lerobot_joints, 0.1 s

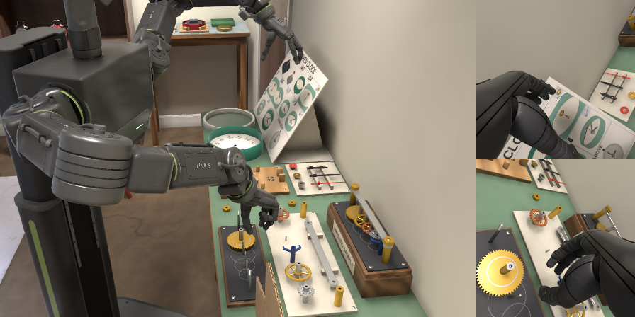R joints 106 39 -122 119 67 -36 35, 457 -57 89, 2 -7 -100, 55 83 -5, 25, tips 13 21 104, 20 58 106, 5 58 106, -8 34 55, -18 33 50. L joints 46 117 -29 121 105 -61 18, 380 424 313, 0 0 -100, -100 0 0, 81, tips 13 10 103, 18 -89 104, 3 -90 105, -11 -90 102, -24 -88 86. Torso joints 696. Base. Camera 674 -824 694, -28 83 -48, 95 32 0
{"right_j1.pos": 106.3, "right_j2.pos": 38.8, "right_j3.pos": -122.1, "right_j4.pos": 119.2, "right_j5.pos": 67.2, "right_j6.pos": -35.6, "right_j7.pos": 34.6, "right_grip.pos": 31, "right_thumb_x.pos": 12.8, "right_thumb_y.pos": 21.0, "right_thumb_z.pos": 104.4, "right_index_x.pos": 20.1, "right_index_y.pos": 58.2, "right_index_z.pos": 105.6, "right_middle_x.pos": 5.0, "right_middle_y.pos": 58.2, "right_middle_z.pos": 105.5, "right_ring_x.pos": -8.5, "right_ring_y.pos": 33.8, "right_ring_z.pos": 55.4, "right_little_x.pos": -17.9, "right_little_y.pos": 33.0, "right_little_z.pos": 49.9, "left_j1.pos": 45.9, "left_j2.pos": 116.8, "left_j3.pos": -28.7, "left_j4.pos": 121.1, "left_j5.pos": 105.5, "left_j6.pos": -61.5, "left_j7.pos": 18.3, "left_grip.pos": 100, "left_thumb_x.pos": 12.6, "left_thumb_y.pos": 10.4, "left_thumb_z.pos": 103.3, "left_index_x.pos": 17.7, "left_index_y.pos": -89.1, "left_index_z.pos": 104.2, "left_middle_x.pos": 3.3, "left_middle_y.pos": -89.5, "left_middle_z.pos": 105.2, "left_ring_x.pos": -10.6, "left_ring_y.pos": -90.1, "left_ring_z.pos": 102.1, "left_little_x.pos": -23.7, "left_little_y.pos": -87.9, "left_little_z.pos": 85.7, "t1.pos": 696.5, "forward.pos": 0.0, "left.pos": 0.0, "turn_left.pos": 0.0}

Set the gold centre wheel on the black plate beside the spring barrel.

{"right_j1.pos": 104.2, "right_j2.pos": 39.7, "right_j3.pos": -120.2, "right_j4.pos": 114.6, "right_j5.pos": 63.5, "right_j6.pos": -38.2, "right_j7.pos": 43.7, "right_grip.pos": 30, "right_thumb_x.pos": 12.7, "right_thumb_y.pos": 19.6, "right_thumb_z.pos": 103.9, "right_index_x.pos": 20.1, "right_index_y.pos": 56.4, "right_index_z.pos": 105.5, "right_middle_x.pos": 5.0, "right_middle_y.pos": 57.3, "right_middle_z.pos": 105.5, "right_ring_x.pos": -8.7, "right_ring_y.pos": 33.8, "right_ring_z.pos": 55.7, "right_little_x.pos": -17.3, "right_little_y.pos": 33.0, "right_little_z.pos": 49.7, "left_j1.pos": 45.9, "left_j2.pos": 116.9, "left_j3.pos": -28.7, "left_j4.pos": 121.1, "left_j5.pos": 105.5, "left_j6.pos": -61.5, "left_j7.pos": 18.2, "left_grip.pos": 100, "left_thumb_x.pos": 12.6, "left_thumb_y.pos": 10.4, "left_thumb_z.pos": 103.3, "left_index_x.pos": 17.7, "left_index_y.pos": -89.1, "left_index_z.pos": 104.2, "left_middle_x.pos": 3.3, "left_middle_y.pos": -89.5, "left_middle_z.pos": 105.2, "left_ring_x.pos": -10.6, "left_ring_y.pos": -90.1, "left_ring_z.pos": 102.1, "left_little_x.pos": -23.7, "left_little_y.pos": -87.9, "left_little_z.pos": 85.7, "t1.pos": 696.5, "forward.pos": 0.0, "left.pos": -0.2, "turn_left.pos": 0.0}
